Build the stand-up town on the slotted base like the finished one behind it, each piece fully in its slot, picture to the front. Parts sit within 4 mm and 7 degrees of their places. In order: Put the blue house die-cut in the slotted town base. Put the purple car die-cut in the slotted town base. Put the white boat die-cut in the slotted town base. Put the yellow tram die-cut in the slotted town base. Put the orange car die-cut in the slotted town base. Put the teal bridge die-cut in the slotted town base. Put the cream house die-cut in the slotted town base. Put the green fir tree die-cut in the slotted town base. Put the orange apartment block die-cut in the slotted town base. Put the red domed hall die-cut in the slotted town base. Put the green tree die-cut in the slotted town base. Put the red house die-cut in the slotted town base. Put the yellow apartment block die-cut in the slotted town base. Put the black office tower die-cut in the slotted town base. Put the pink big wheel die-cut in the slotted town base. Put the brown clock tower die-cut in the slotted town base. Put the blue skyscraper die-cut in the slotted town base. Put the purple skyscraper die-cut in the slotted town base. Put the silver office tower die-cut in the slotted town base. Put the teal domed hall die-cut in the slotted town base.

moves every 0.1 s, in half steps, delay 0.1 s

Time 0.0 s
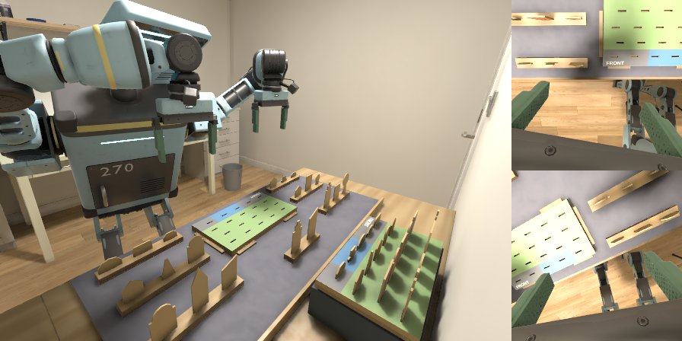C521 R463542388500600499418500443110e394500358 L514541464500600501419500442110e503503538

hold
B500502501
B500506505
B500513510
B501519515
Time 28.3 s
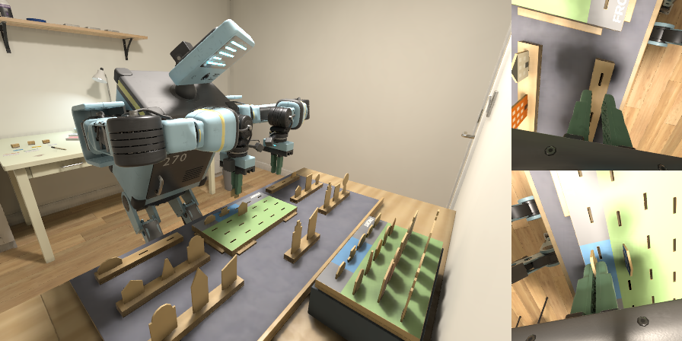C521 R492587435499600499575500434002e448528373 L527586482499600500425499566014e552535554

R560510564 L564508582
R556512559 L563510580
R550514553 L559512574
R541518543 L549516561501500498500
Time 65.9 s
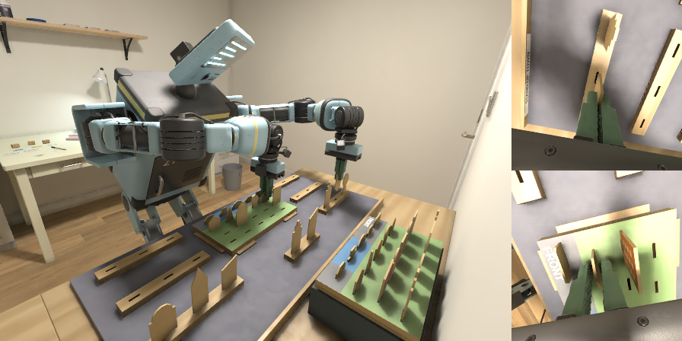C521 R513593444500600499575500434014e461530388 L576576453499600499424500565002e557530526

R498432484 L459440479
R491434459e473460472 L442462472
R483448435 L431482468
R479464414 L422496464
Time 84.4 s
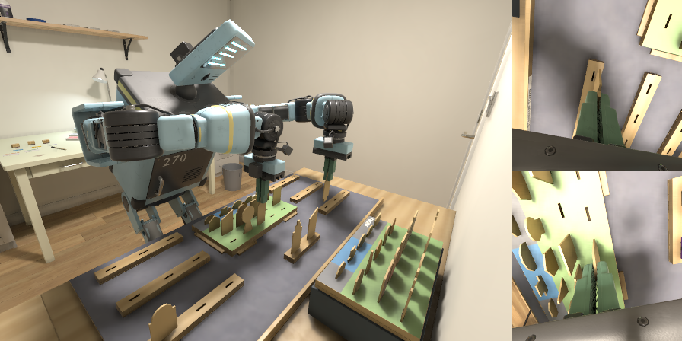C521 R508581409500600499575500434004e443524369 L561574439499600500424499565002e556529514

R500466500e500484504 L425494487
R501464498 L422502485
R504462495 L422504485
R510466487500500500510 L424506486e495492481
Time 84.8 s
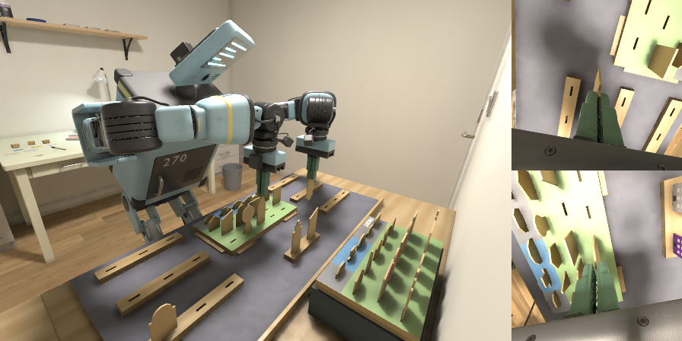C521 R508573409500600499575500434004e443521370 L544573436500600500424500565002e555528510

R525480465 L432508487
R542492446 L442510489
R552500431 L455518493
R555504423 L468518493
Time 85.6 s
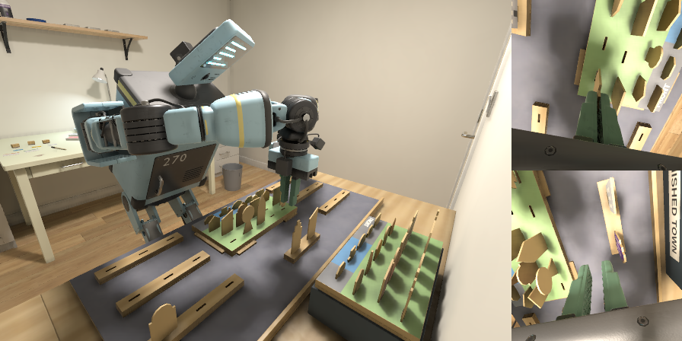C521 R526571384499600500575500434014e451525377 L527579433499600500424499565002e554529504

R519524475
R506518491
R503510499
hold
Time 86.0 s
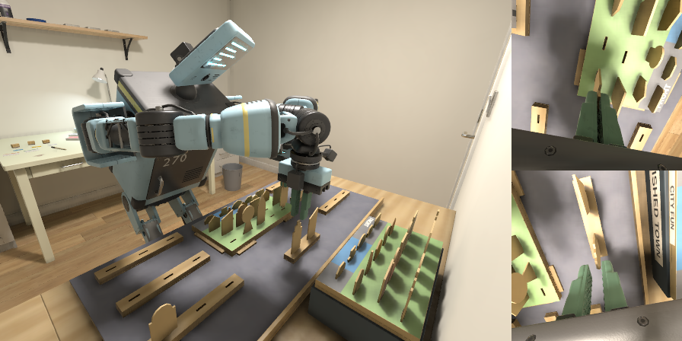C521 R529576379499600499575500434014e453527379 L527579433499600500424499565002e554529504

hold
hold
R500510500 L500504500
R499522502 L500508500
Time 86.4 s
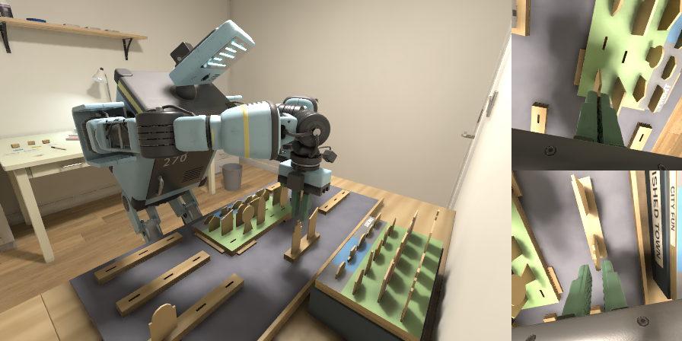C521 R530577380500600499575500434014e453527379 L527579433499600500424499565002e554529504

R500532500 L500510500
R500536500 L500512500
R500532500 L500514500
R500520500501498498486 L500514500
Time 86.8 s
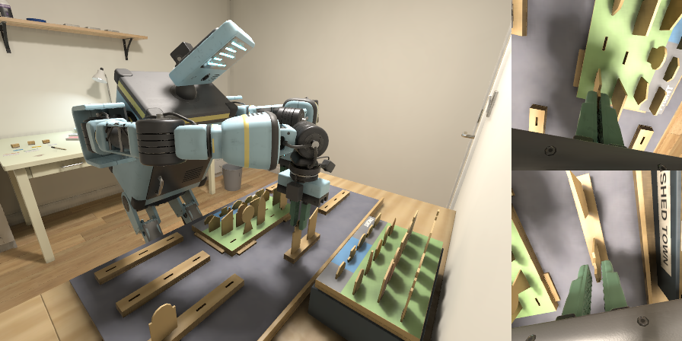C521 R530584380500600499575500434014e453531378 L527581433499600501424499565002e554530504

R498510499 L500512500
R498504499500500500500 L500512500
hold
hold
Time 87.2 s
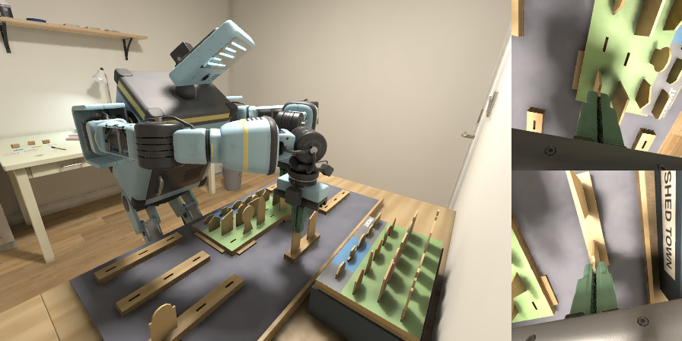C521 R529585380500600499575499434003e453532377 L527583433499600500424499565002e554531504

hold
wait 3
R502490501 L500502500500500500510
R500478500 L500500500500500500505
R500456500
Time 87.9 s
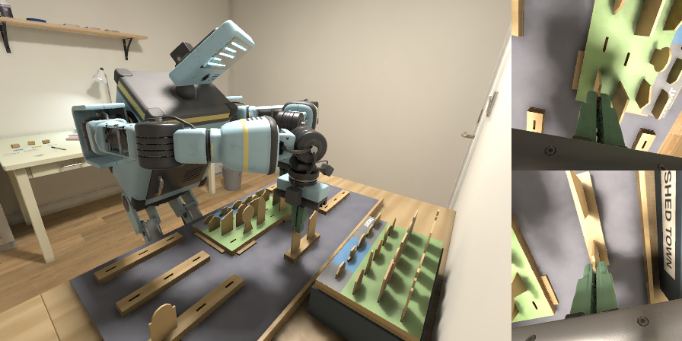C521 R530584380500600499575499434003e453531377 L527584433499600500424499565012e554532504

R494438500e497464503 Le500498500
R481430503e483456493 L500492500
R463430506 L500484500
R444440510 L500478500
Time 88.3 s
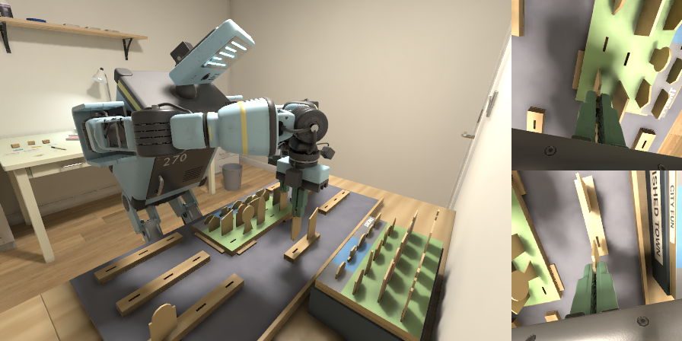C521 R527570380500600499575499434003e449523375 L527582433499600500424499565005e554531504

R431454511 L500472500
R423468514 L500468500
R420478515e434482456 L501464498e493476501
R418486516e434484460 L503462493
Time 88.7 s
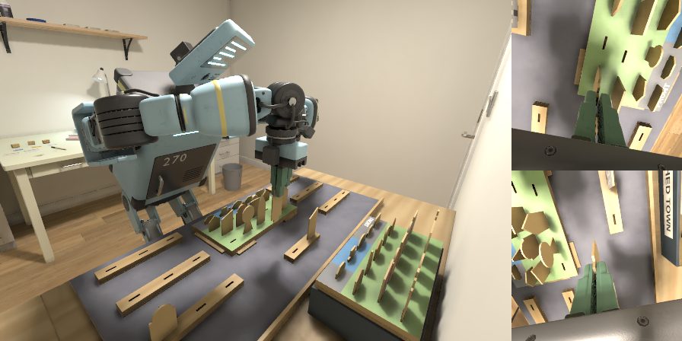C521 R512561383501600499575499434003e435518366 L527576433499600500424499565005e553527504

R418492516e436488465 L508464481500500500509
R426498513e441496469 L518476456
R438510509 L531490430
R454526507 L537500414
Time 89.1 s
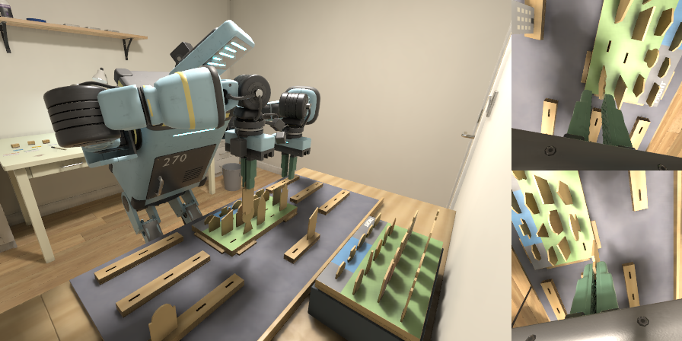C521 R495560386501600499575499434003e423517359 L530569426499600500424499565014e550524497

R467544506 L540506408
R483558504 L540510408
R495566502 L540516413e455508421
R500560500 L531522429e457508431
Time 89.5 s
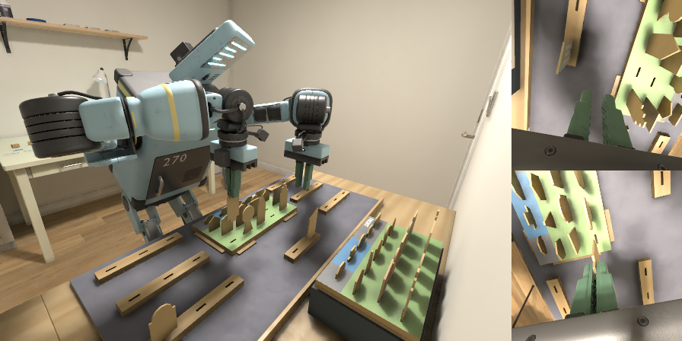C521 R489570388500600499575500434003e419523356 L538571406498600501424498565014e542526479

R501546498 L524526447e465510449
R500530500 L514526471
R499518502 L506520490
L503512497
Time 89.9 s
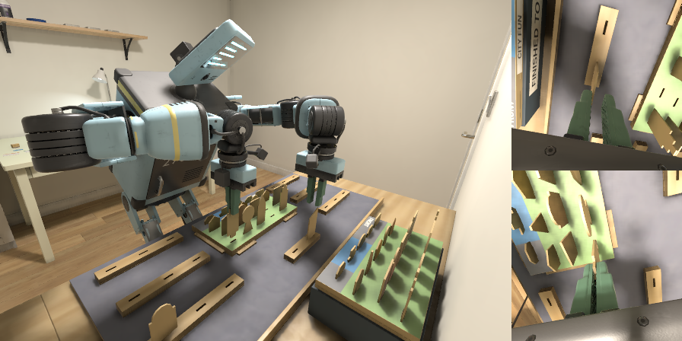C521 R489579387500600499575500434003e419526355 L542576396499600500424499565014e537528472

R500502500
hold
hold
R502504501 L500510500
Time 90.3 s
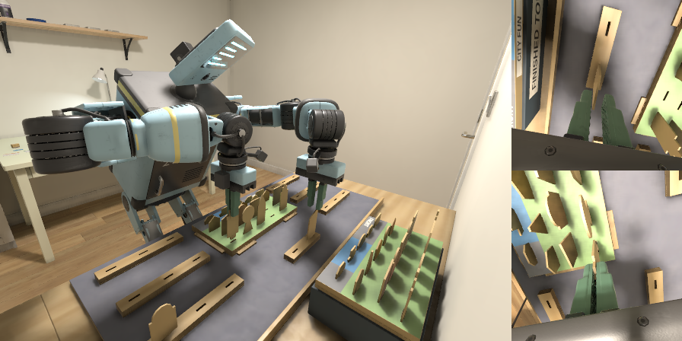C521 R489580387500600499575500434003e419526355 L543577396499600500424499565014e537529472

R502506501 L500522500
R500510500 L500532500
R500512500 L500536500
R500514500 L500532500
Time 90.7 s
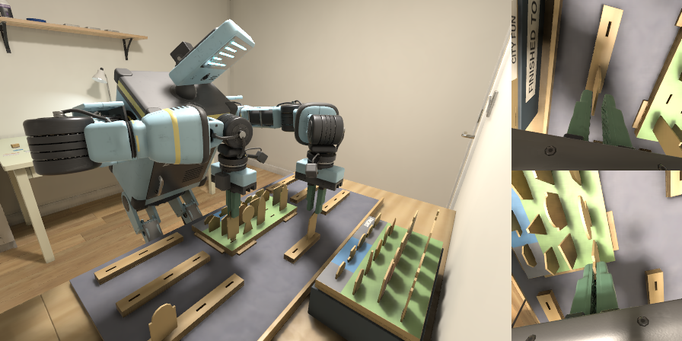C521 R489581388500600499575500434003e420527355 L543582396499600500424499565014e537532472

R500514500 L500522500500500500486
R500512500
R500512500
hold
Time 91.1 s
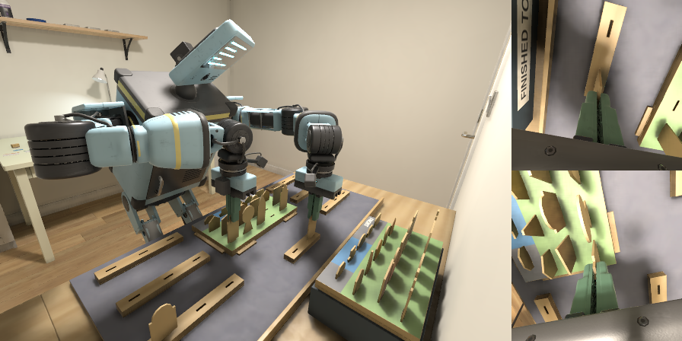C521 R489584388500600499575500434003e420529355 L543586396499600500424499565002e538534472

hold
R500500500500500500510 L500494500
R500500500500500500505 L500484500
L500470500
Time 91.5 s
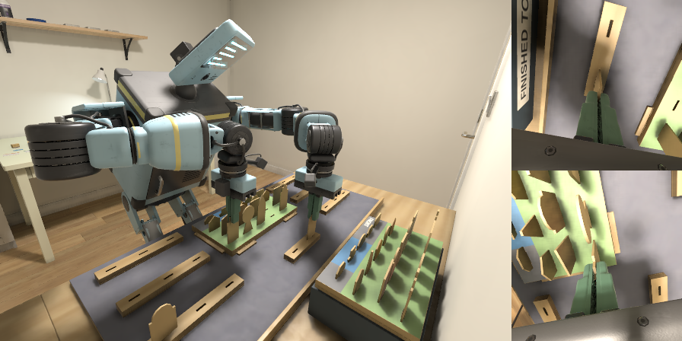C521 R489585388500600499575500434011e420529355 L543585396499600500424499565002e537533472

R500498500 L497460501
R500490500 L490462509
R500484500 L482468517
R500478500e497482501 L470480531e523482533
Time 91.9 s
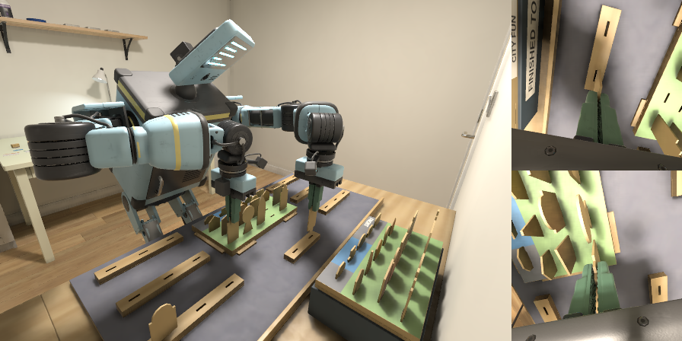C521 R489583388500600499575500434005e420528355 L541577397499600500424499565002e538529474

R500474500 L456488545e530484543
R500468500 L450494553e530492547
R498464499 L448500552e528498542
R499462493e497490501 L447504552e521498539
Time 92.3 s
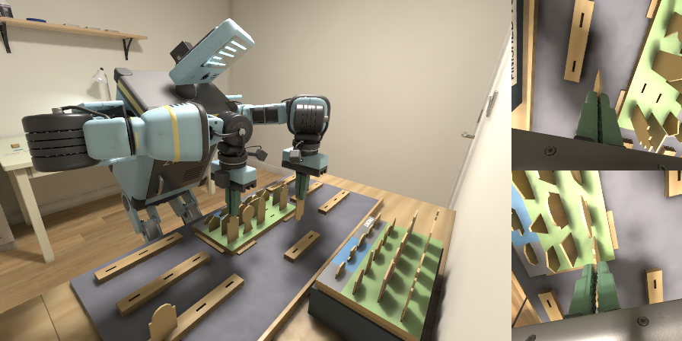C521 R489577387500600499575500434005e419524355 L532575407500600500424500565002e545527484

R494466483500500500509e489486500 L447508552e519498534
R485476457 L452510548
R476484432 L460510540
R470494414 L469514528
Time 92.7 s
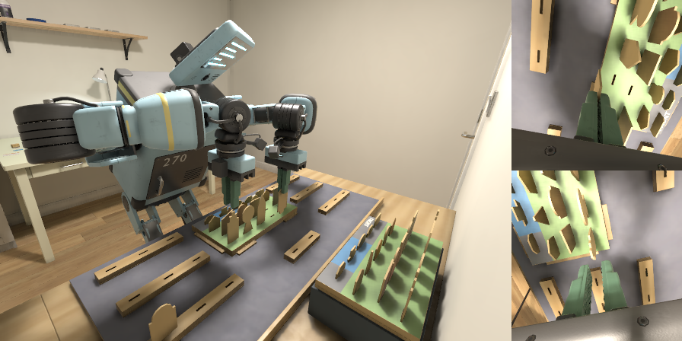C521 R487571381500600499575499434014e413523354 L521576418500600500424500565002e548527490

R466500408 L480518518
R467502407e449504488 L490516509
R467504407 L497512503
R466504408 L499508502
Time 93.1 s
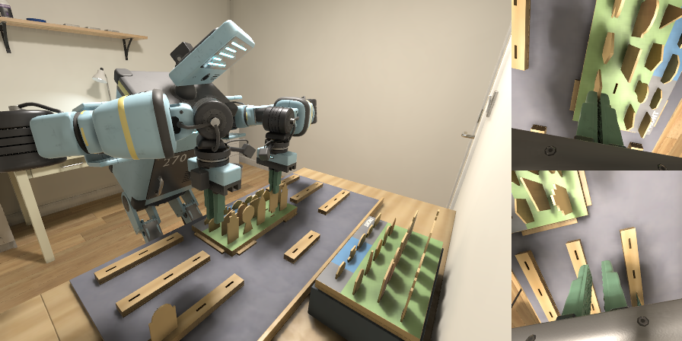C521 R479570361500600500575500434014e402525351 L518580422499600500424499565002e549529491

R466508408 L500504500
R469510407
R469512407
R467516411e482506497
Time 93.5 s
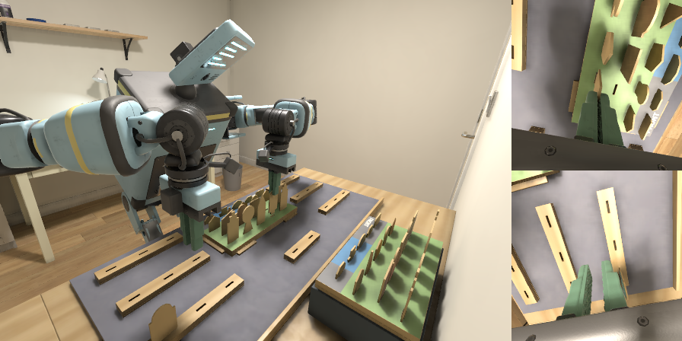C521 R472572341500600500575500434014e395528349 L518580422499600500424499565002e549529492

R471524419e481506499
R476530436
R483534456
R492528477
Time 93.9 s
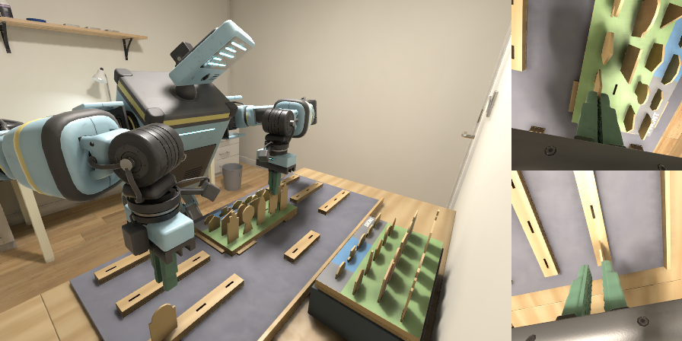C521 R466578325500600500575500434014e393531349 L518580422499600500424499565002e549529491

R497520490
R501510498
hold
hold
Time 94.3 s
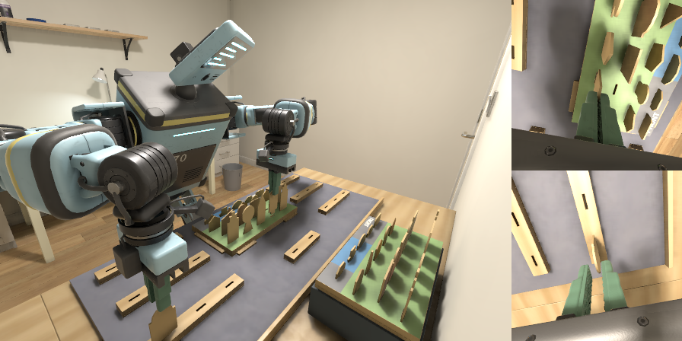C521 R465581323500600500575500434014e393532349 L518580422499600500424499565002e549529491

R501510503 L500504500
R501522503 L500508500
R500534500 L500510500
R500538500 L500510500
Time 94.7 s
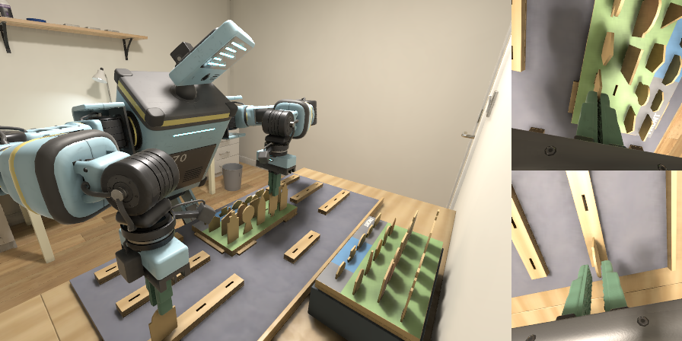C521 R465586323500600500575500434014e393534349 L518582422499600500424499565002e549530491

R500532500 L500512500
R500520500500500500486 L500514500
R500510500 L500514500
L500512500
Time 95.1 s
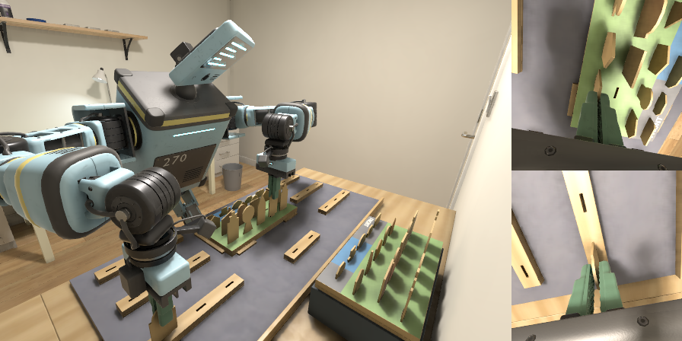C521 R465590323500600500575500434003e392536349 L518585422499600500424499565002e549531491

hold
hold
hold
hold
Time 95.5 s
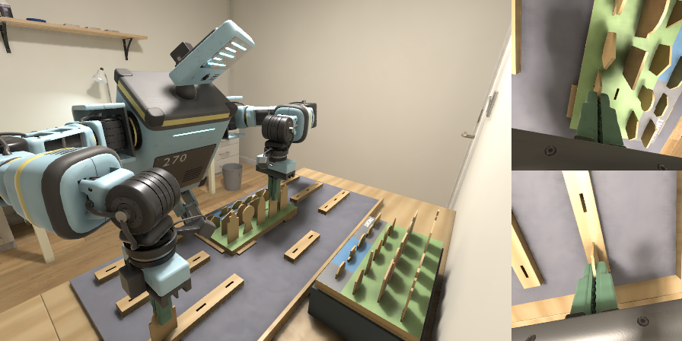C521 R465590323500600500575500434002e392536349 L518585422499600500424499565002e549532491

hold
hold
hold
R500486500 L500502500500500500510
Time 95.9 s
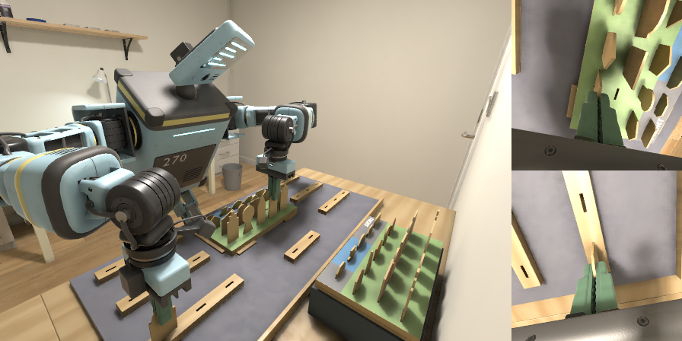C521 R465590323500600500575500434002e392536349 L518585422499600500424499565002e549532491

R500468500 L500500500500500500506
R503442508e502470501
R510426519
R521424543 L500492500
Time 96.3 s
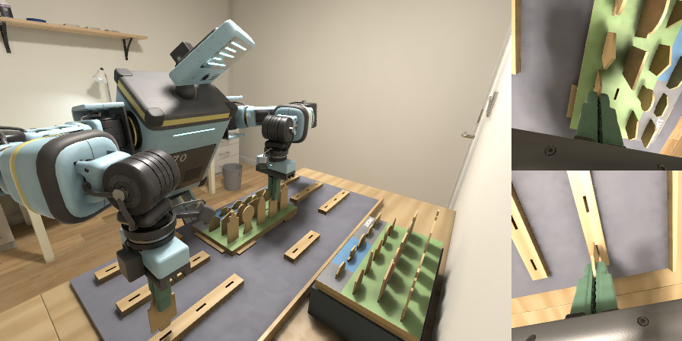C521 R466579325500600500575499434002e393530349 L517585422499600500424499565006e549531491

R529436566 L502484501
R536450582 L500476500
R537462589e527476507 L500474500
R541470590e537474509 L500468500
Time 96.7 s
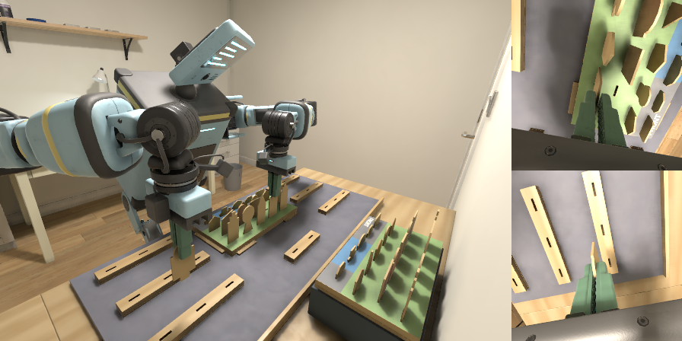C521 R473567342500600499575499434002e398525350 L518581422499600500424499565006e549529492

R540476592e539480510 L500464500
R541480595e545482512 L501460503e498474504
R541484595e549484513 L505460509500500500508e500474511
R541488595e552482517 L512462522
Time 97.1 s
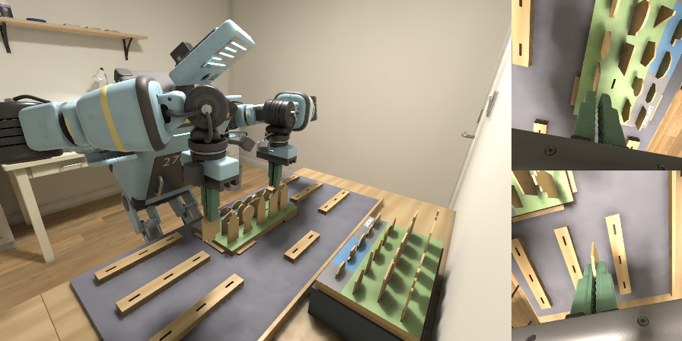C521 R483563362500600499575499434002e408521353 L518572423499600500424500565013e549524493

R543492595 L519468538
R543492595 L526474554
R542492597 L529478561
R541494596e563484532 L530484564
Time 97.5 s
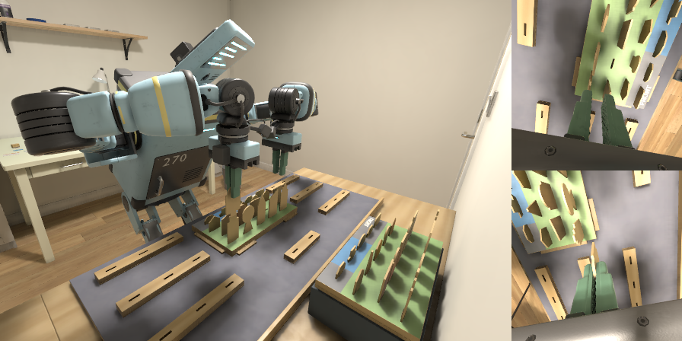C521 R492561383500600499575499434002e421518358 L523566433499600500424500565014e552523503

R541496595e567484538 L530488564
R543498595e565484542 L532492565
R543498595 L532494565
R543500595 L532496565
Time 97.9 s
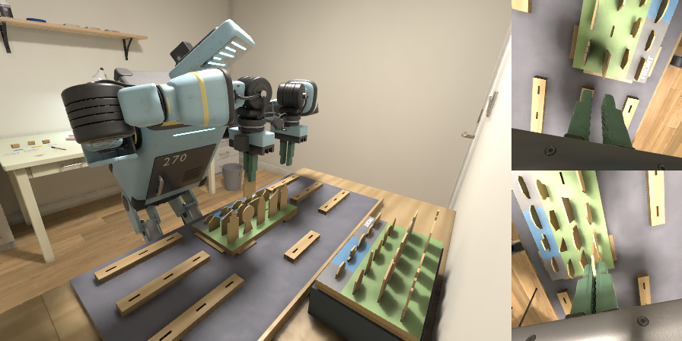C521 R502560404500600499575499434002e435514367 L530564447499600500424500565014e555523518

R541504595 L532498565500500500540e503504572
R539522589 L533498563500500500540
R534542581e552512547 L529498561500500500540
R525566560e540522534 L525500556502500501540
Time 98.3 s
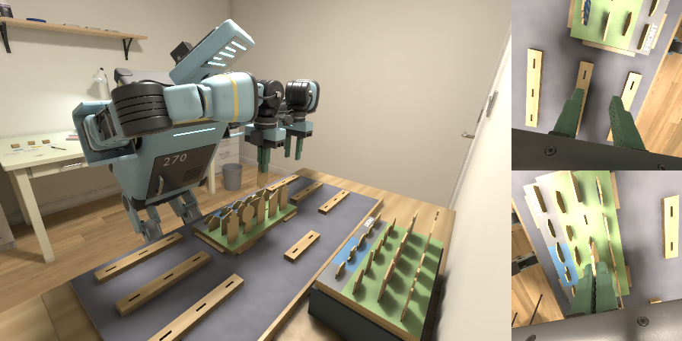C521 R510565423500600499575500434002e449515378 L537564461499600499424500565046e555525534

R517580537 L523500548502500501540
R510580519 L519500538500500500540
R504566510 L515500528500500500535
R500546504 L510500519
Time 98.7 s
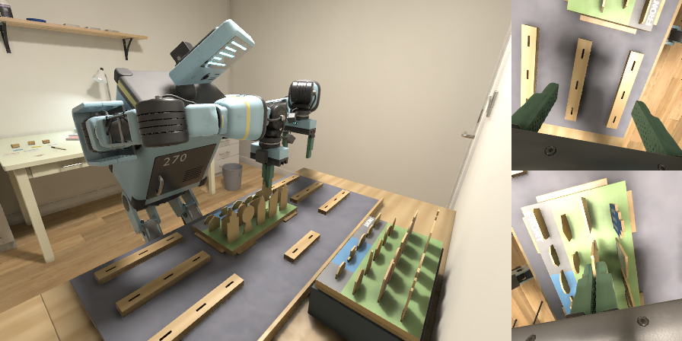C521 R513581429500600499575499434002e454523381 L541564470499600499424500565104e554527544

R500528500 L504500510
R501512498 L502500505
hold
hold
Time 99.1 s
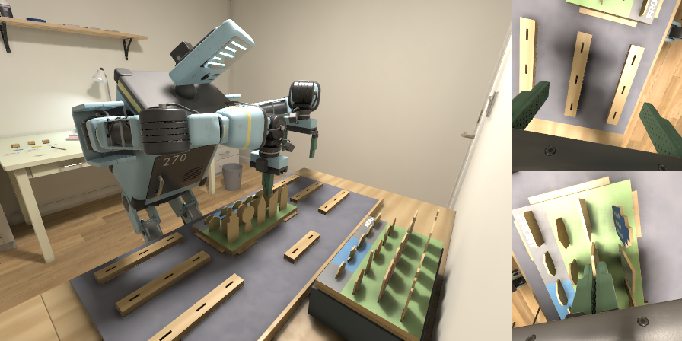C521 R513585429500600499575499434002e454526380 L542564472499600500424500565110e554527545

hold
R500502500
R500506500
R500510500
R500512500
R500512500
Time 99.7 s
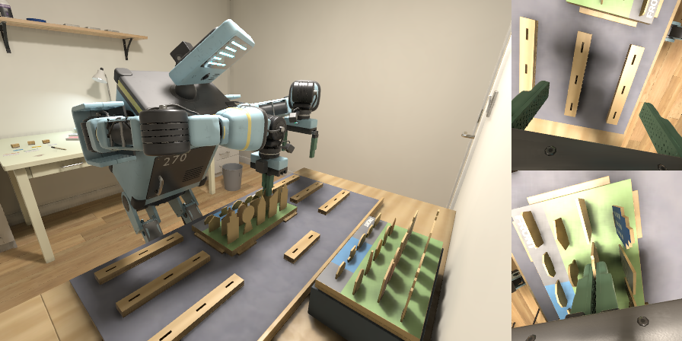C521 R513587429500600499575499434002e454527380 L542564472499600500424500565110e554527545

R500514500e498500499
R500514500
R500512500
hold
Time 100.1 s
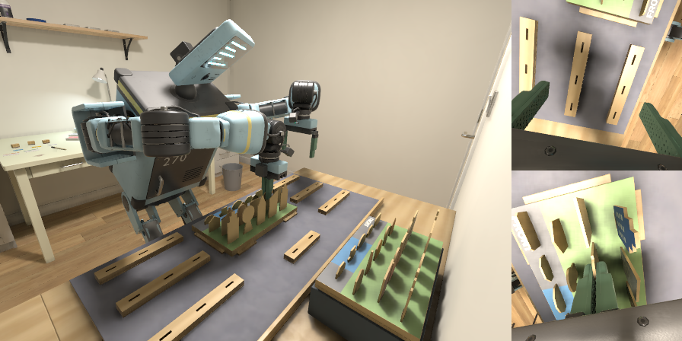C521 R513590429500600499575499434002e455527380 L542564472499600500424500565110e554527545

hold
hold
R500502500500500500510
R500500500500500500505
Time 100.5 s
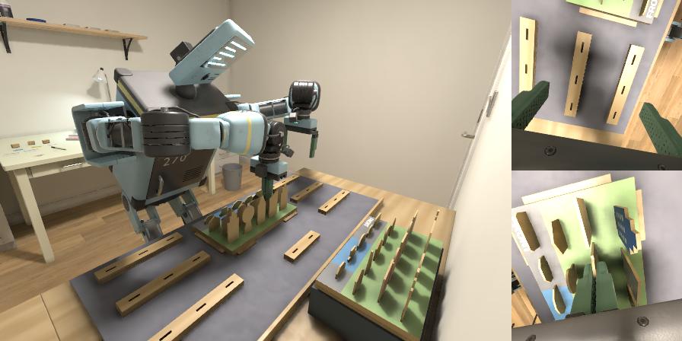C521 R513590429500600499575499434002e455527380 L542564472499600500424500565110e554527545

hold
R500496500
R500486500
R500472500
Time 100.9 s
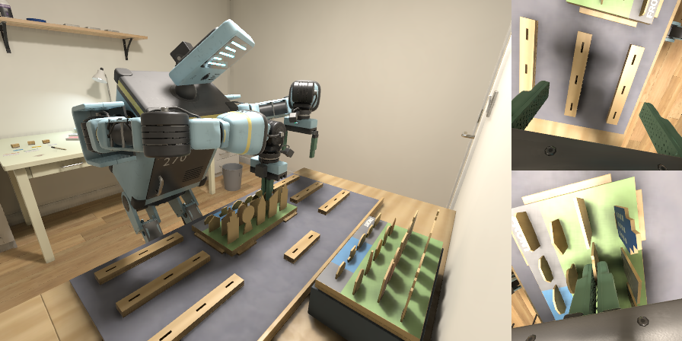C521 R513589429500600499575499434004e454527380 L542564472499600500424500565110e554527545

R501454498
R497442497
R488436487
R475438472e470462479
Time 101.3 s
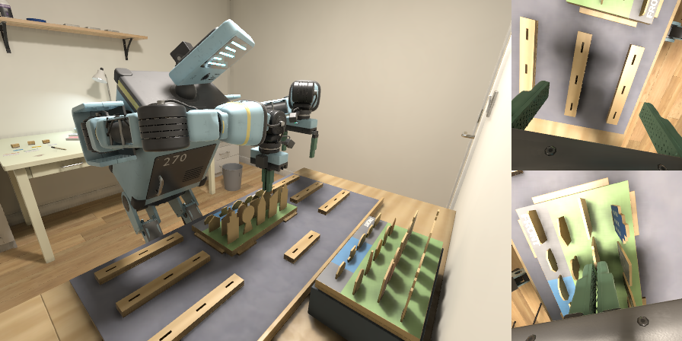C521 R513579429500600499575499434004e452521380 L542564472499600500424500565110e554527545

R454448453e448466457
R438458436500502500510e433478442
R429470426e422490436
R427478425e418492441
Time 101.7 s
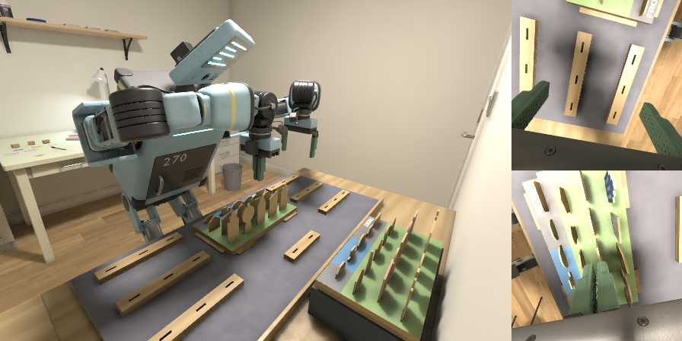C521 R502568417501600499575499433012e439516368 L542564472499600500424500565110e554528545

R427484425
R427488425
R425492424
R425494424499500502540e406506461
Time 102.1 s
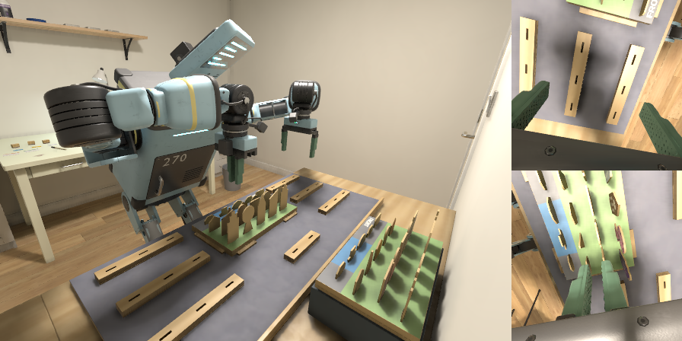C521 R485565401501600499575499433014e419517357 L542564472499600500424500565110e554528545

R425496424499500502540e401510466
R427496425499500502540e403514473
R429498426499500502540e402516480
R432498429500500500540 L500500500
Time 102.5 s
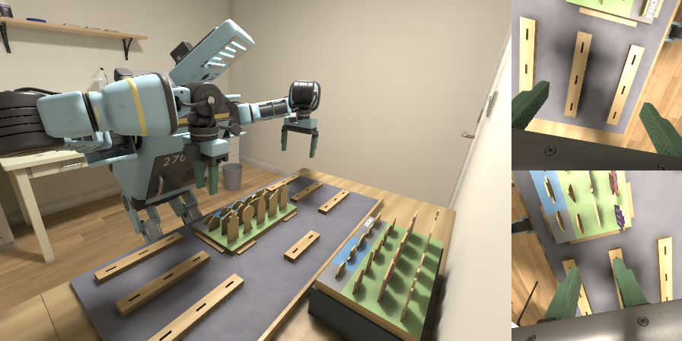C521 R469564385500600499575499434054e397520351 L542564472499600500424499565110e554528545

R441500439500500500540
R451500450499500502534
R467500465
R480500479
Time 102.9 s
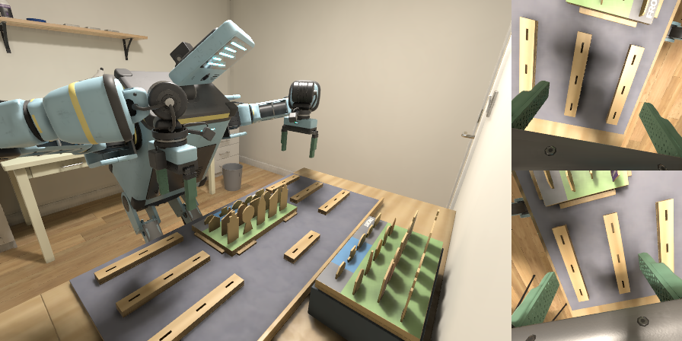C521 R456564372500600500575500434110e384524350 L542564472499600500424500565110e554528545

R493500491
hold
R500500500
hold
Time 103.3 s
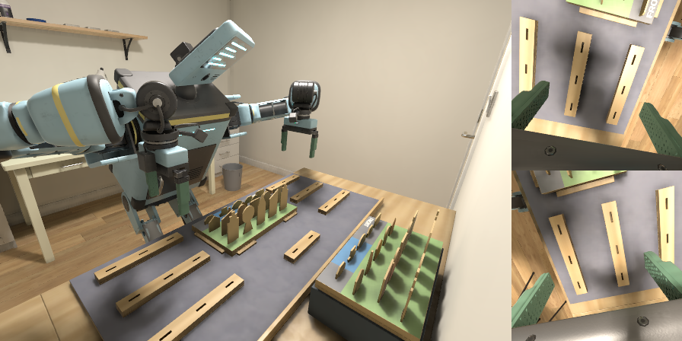C521 R455564371500600500575500434110e382524350 L542564472499600500424500565110e554528545

hold
hold
hold
hold
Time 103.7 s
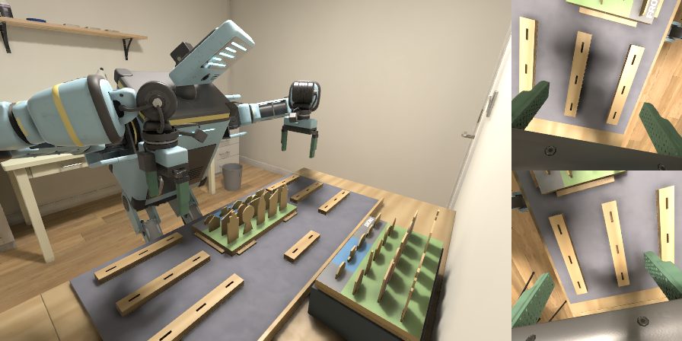C521 R455564371500600499575500434110e382524350 L542564472499600500424500565110e554528545

hold
hold
hold
hold
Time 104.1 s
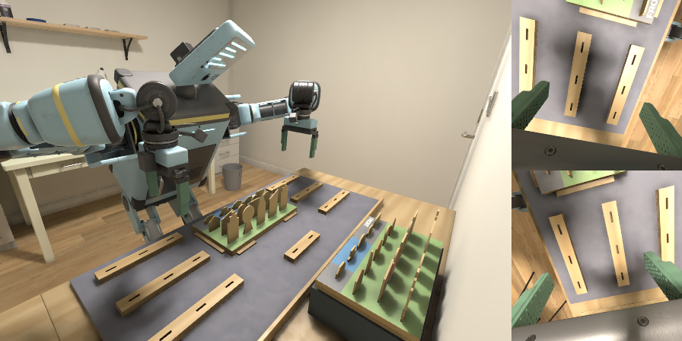C521 R455564371500600499575500434110e382524350 L542564472499600500424500565110e554528545

done
